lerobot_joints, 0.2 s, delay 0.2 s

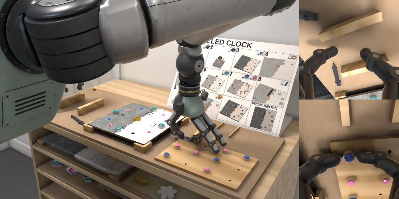R joints 105 35 -122 108 -65 5 -109, 496 -189 23, 0 -1 -100, 0 -100 1, 23, tips 0 -21 129, 23 102 129, 0 19 130, -23 102 129. L joints 119 51 -128 111 -70 11 -60, 494 313 91, 0 0 -100, 91 -42 0, 33, tips 0 26 145, 23 -101 131, 0 -25 147, -23 -102 129. Torso joints 707. Base. Camera -210 -577 465, 75 56 -36, 59 -80 -1
{"right_j1.pos": 105.0, "right_j2.pos": 34.6, "right_j3.pos": -121.9, "right_j4.pos": 107.9, "right_j5.pos": -64.5, "right_j6.pos": 4.7, "right_j7.pos": -108.9, "right_grip.pos": 18, "right_thumb_x.pos": 0.0, "right_thumb_y.pos": -21.4, "right_thumb_z.pos": 128.9, "right_index_x.pos": 23.0, "right_index_y.pos": 102.3, "right_index_z.pos": 129.3, "right_middle_x.pos": 0.0, "right_middle_y.pos": 19.1, "right_middle_z.pos": 130.5, "right_ring_x.pos": -23.0, "right_ring_y.pos": 102.3, "right_ring_z.pos": 129.3, "left_j1.pos": 119.1, "left_j2.pos": 51.4, "left_j3.pos": -128.2, "left_j4.pos": 110.5, "left_j5.pos": -70.0, "left_j6.pos": 11.4, "left_j7.pos": -59.8, "left_grip.pos": 26, "left_thumb_x.pos": 0.0, "left_thumb_y.pos": 26.1, "left_thumb_z.pos": 145.4, "left_index_x.pos": 23.0, "left_index_y.pos": -100.6, "left_index_z.pos": 131.0, "left_middle_x.pos": 0.0, "left_middle_y.pos": -24.9, "left_middle_z.pos": 146.6, "left_ring_x.pos": -23.0, "left_ring_y.pos": -102.4, "left_ring_z.pos": 129.3, "t1.pos": 706.9, "forward.pos": 0.0, "left.pos": 0.0, "turn_left.pos": 0.0}

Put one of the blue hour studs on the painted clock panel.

{"right_j1.pos": 104.5, "right_j2.pos": 34.5, "right_j3.pos": -122.1, "right_j4.pos": 107.7, "right_j5.pos": -64.1, "right_j6.pos": 4.2, "right_j7.pos": -109.1, "right_grip.pos": 18, "right_thumb_x.pos": 0.0, "right_thumb_y.pos": -21.1, "right_thumb_z.pos": 129.0, "right_index_x.pos": 23.0, "right_index_y.pos": 103.1, "right_index_z.pos": 129.5, "right_middle_x.pos": 0.0, "right_middle_y.pos": 19.4, "right_middle_z.pos": 130.6, "right_ring_x.pos": -23.0, "right_ring_y.pos": 103.0, "right_ring_z.pos": 129.5, "left_j1.pos": 119.1, "left_j2.pos": 51.4, "left_j3.pos": -128.2, "left_j4.pos": 110.5, "left_j5.pos": -70.0, "left_j6.pos": 11.5, "left_j7.pos": -59.9, "left_grip.pos": 26, "left_thumb_x.pos": 0.0, "left_thumb_y.pos": 26.6, "left_thumb_z.pos": 145.3, "left_index_x.pos": 23.0, "left_index_y.pos": -103.5, "left_index_z.pos": 128.1, "left_middle_x.pos": 0.0, "left_middle_y.pos": -25.4, "left_middle_z.pos": 146.6, "left_ring_x.pos": -23.0, "left_ring_y.pos": -103.0, "left_ring_z.pos": 129.4, "t1.pos": 706.8, "forward.pos": 0.3, "left.pos": 0.0, "turn_left.pos": 0.0}
